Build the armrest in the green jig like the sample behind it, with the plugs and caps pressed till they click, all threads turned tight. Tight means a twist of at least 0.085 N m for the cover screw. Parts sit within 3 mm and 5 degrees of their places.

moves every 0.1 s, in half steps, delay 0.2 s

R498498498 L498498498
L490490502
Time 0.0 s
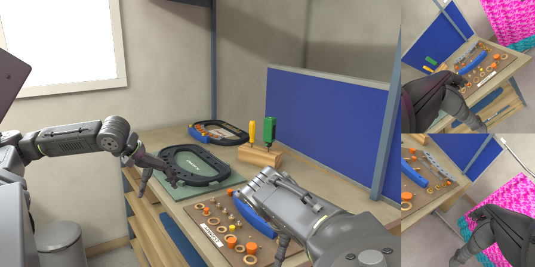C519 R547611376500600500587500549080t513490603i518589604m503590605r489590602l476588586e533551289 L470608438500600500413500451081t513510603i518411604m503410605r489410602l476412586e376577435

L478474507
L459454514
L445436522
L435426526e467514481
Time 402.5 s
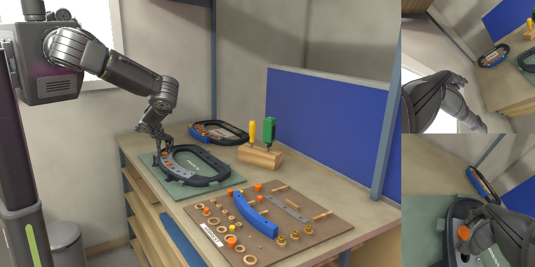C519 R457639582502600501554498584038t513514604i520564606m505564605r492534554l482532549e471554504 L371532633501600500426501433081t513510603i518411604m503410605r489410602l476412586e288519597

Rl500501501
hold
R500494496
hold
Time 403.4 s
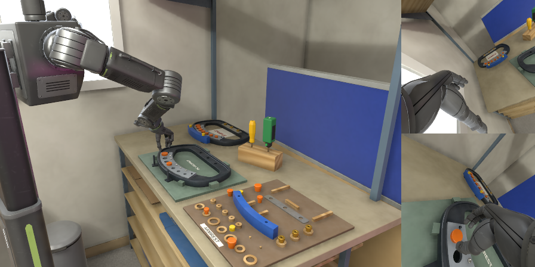C519 R457634582502600500555498584038t513514604i520564606m505564605r492534556l482533550e473551503 L371532633501600500426501433081t513510603i518411604m503410605r489410602l476412586e288519597

R573486417500542502500e538486437
R584482407500548502500
R588482401500550502500
R586482399500552502500
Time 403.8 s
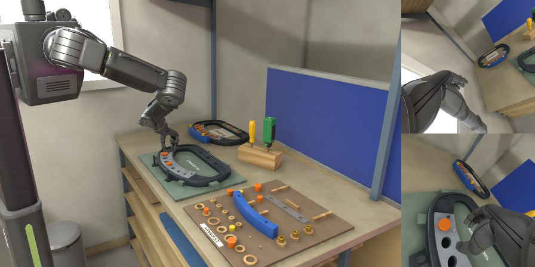C519 R469632569501600500572499569038t513514604i520564606m505565605r492534556l482533550e479549495 L371532633501600500426501433081t513510603i518411604m503410605r489410602l476412586e288519597

R584484397500552502500e529486423
R582486395500552502500e525484425
R580488395500552500500e523480427
R574490395498552500500
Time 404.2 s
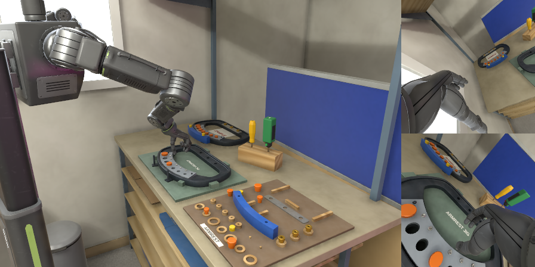C519 R482629554500600500588500547038t513514604i520564606m505565605r492534556l482533550e484547482 L371532633501600500426501433081t513510603i518411604m503410605r489410602l476412586e287519597

R570492393498552500500
R566494392498552500500
R564494390500552500500e507488430
R560496388500552500500e505486432
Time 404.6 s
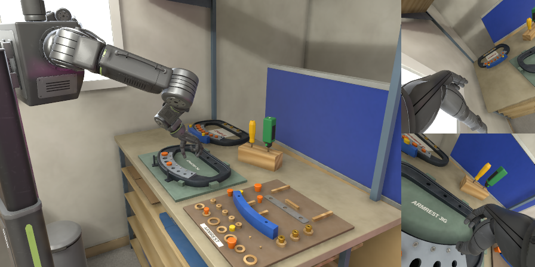C519 R492628540500600500597500524038t513514604i520564606m505565605r492534556l482533550e486545471 L371532633501600500426501433081t513510603i518411604m503410605r489410602l476412586e288520597

R558496388500552500500e502484434
R554496386500552500500e500486436
R552498386500552498500e498484436
R546498384498552500500
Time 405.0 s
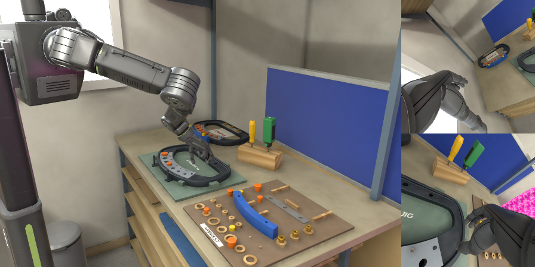C519 R501628523499600500600501497038t513514604i520564606m505565605r492534556l482533550e487543460 L371532633501600500426501433081t513510603i518411604m503410605r489410602l476412586e288519597

R544500382498552500500
R538500381498552500500
R537500379500552500500
R535500379500552498500
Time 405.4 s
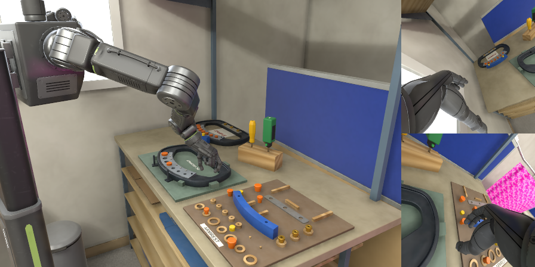C519 R509628503500600500594500466038t513514604i520564606m505565605r492534556l482533550e486541450 L371532633501600500426501433081t513510603i518411604m503410605r489410602l476412586e288520597

R531502377500552500500
R529502377498552500500e486482447
R525504375498552500500e486478449
R521504371498552500500e484476449
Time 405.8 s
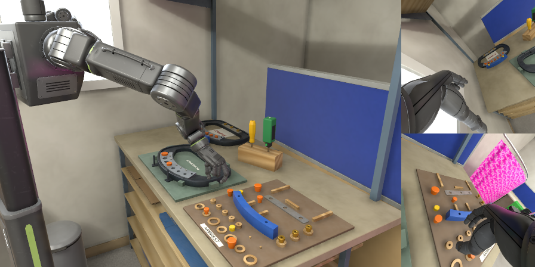C519 R514628484500600500581500442038t513514604i520564606m505565605r492534556l482533550e483539440 L371532633501600500426501433081t513510603i518411604m503410605r489410602l476412586e288520597

R517504367500552498500e482476447
R513504360500552500500
R509506356500552500500
R507506354500552500500
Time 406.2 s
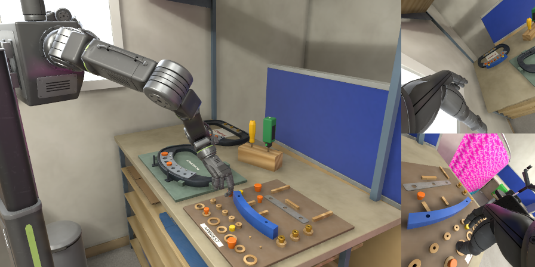C519 R516629467500600500565500424038t513514604i520564606m505565605r492534556l482533550e481535432 L371532633501600500426501433081t513510603i518411604m503410605r489410602l476412586e288520597

R505506356498550500500
R503508360498550500500
R501512372498546500500
R500522402500542500500
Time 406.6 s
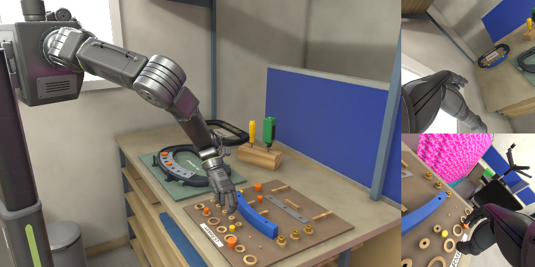C519 R518630442500600500539500408038t513514604i520564606m505565605r492534556l482533550e477532424 L371532633501600500426501433081t513510603i518411604m503410605r489410602l476412586e288520597

R500530436500534498500
R499528466
hold
R498508494500504500500
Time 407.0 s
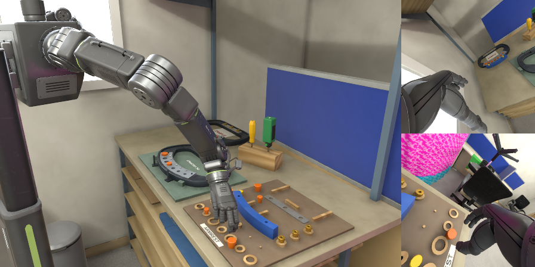C519 R518634432500600500522500403038t513514604i520564606m505565605r492534556l482533550e476533424 L371532633501600500426501433081t513510603i518411604m503410605r489410602l476412586e288520597

hold
hold
hold
hold
